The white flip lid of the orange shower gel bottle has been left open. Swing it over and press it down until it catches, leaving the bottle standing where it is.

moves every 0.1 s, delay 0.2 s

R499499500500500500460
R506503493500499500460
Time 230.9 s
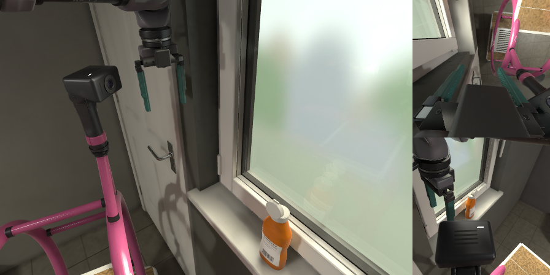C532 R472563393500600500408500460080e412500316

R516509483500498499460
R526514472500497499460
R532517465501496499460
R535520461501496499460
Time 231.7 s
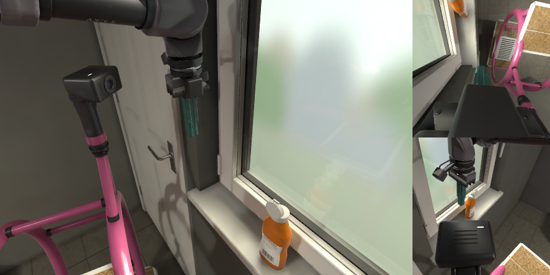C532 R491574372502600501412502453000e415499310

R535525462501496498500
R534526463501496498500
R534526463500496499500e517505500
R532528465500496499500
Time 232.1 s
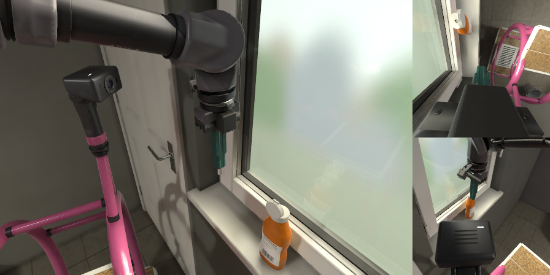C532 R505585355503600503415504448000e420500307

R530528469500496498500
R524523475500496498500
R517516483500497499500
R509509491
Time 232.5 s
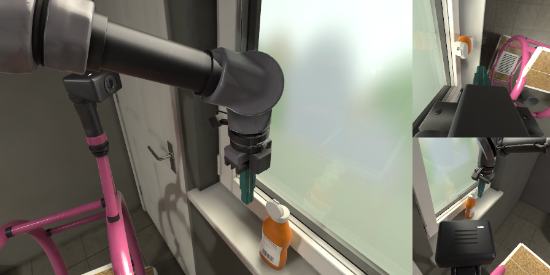C532 R519597341504600503418505443000e428503307

R503503497
hold
hold
hold
hold
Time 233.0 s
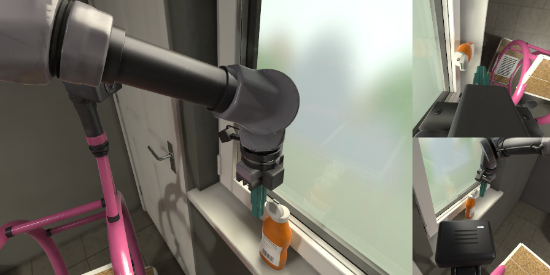C532 R522600337505600503419506441000e432504307

hold
R498498501
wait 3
R510502503500499500500
R521504507
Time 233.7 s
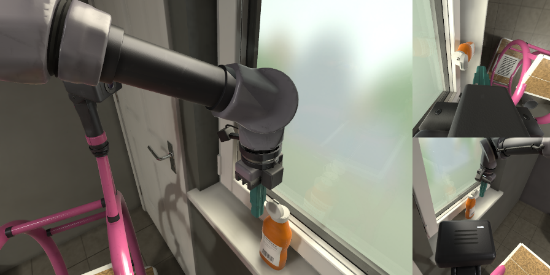C532 R522600337505600503419506441000e432504307

R527502514500499500500
R527496519
R525497520500499500500
R521501518
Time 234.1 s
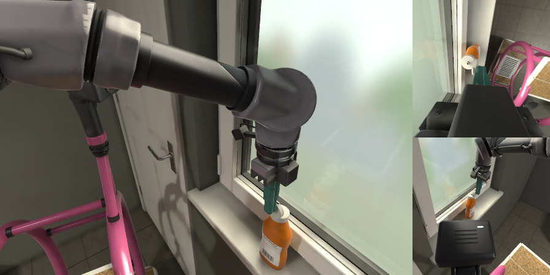C532 R531601341505600503420506440000e438508309

R516506514
R511509510
R506511506
R502511503
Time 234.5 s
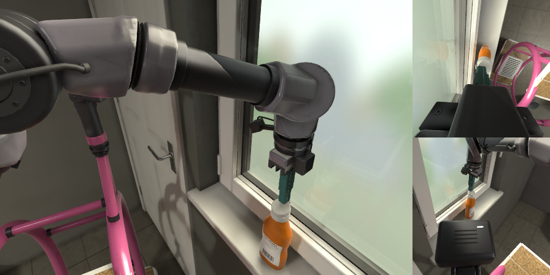C532 R539602348504600503421505439000e447514314

R500512501
R499514500
R498517499
R498522499500500500500
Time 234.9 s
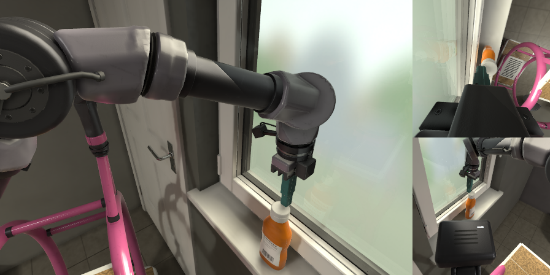C532 R541606349505600503421506439000e450516315

R498524499
R497525499
R498526499
hold
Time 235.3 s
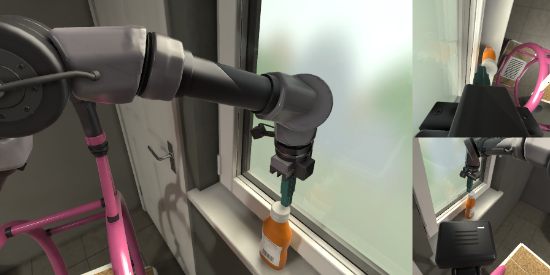C532 R541606349507600504421508440000e449516315

hold
R497502499499500502540
R496479498499500502540
R491460493499500501540
R482454487500500500540
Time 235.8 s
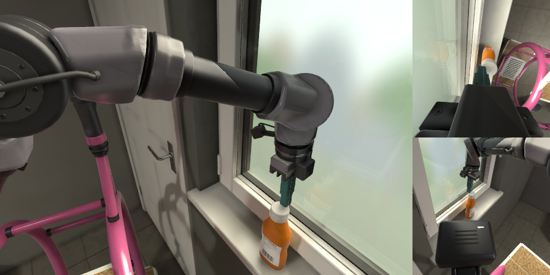C532 R540605349505600504421507440000e449516315

R477462483500500500540e473481489
R478473484500500500540
R486486490
R494494496
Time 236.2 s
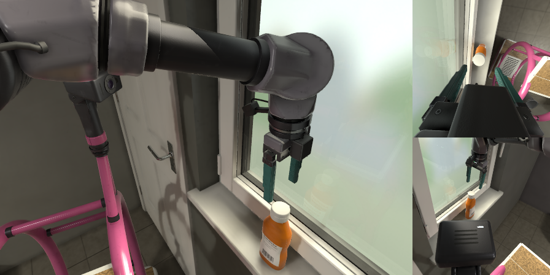C532 R533589343505600504421506439079e441509311

hold
hold
hold
hold
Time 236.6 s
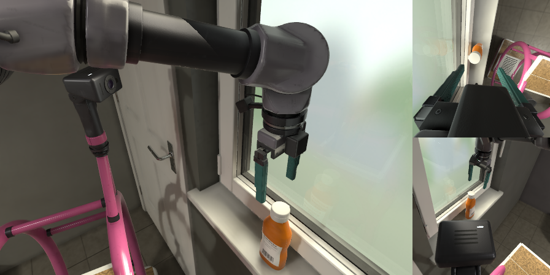C532 R531587342505600504421506439080e437507309

hold
hold
hold
hold
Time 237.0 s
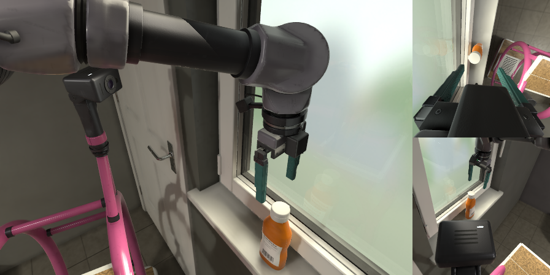C532 R531587342505600504421506439080e437507309

hold
hold
hold
hold
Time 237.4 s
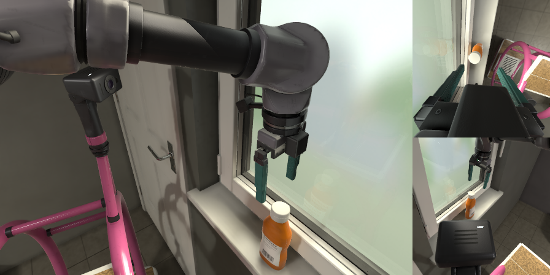C532 R531587342505600504421506439080e437507309

done
